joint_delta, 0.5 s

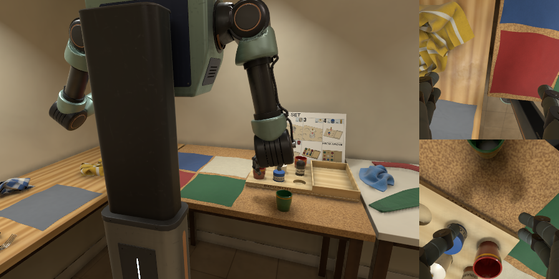R joints -11 13 114 13 -102 -115, 359 -289 110, 1 -1 -100, -51 86 -1, 78, tips 0 -48 145, 12 47 146, -12 47 146. L joints 4 37 118 43 -115 108, 406 358 244, 0 -1 -100, 0 -100 1, 126, tips 0 75 145, 12 -74 147, -12 -74 147. Torso joints 865. Base. Camera -599 -321 510, 92 27 -28, 27 -96 -2

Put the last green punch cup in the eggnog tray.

R323711587666628657501t500500500i500500500m500500500 L501499499498499499500
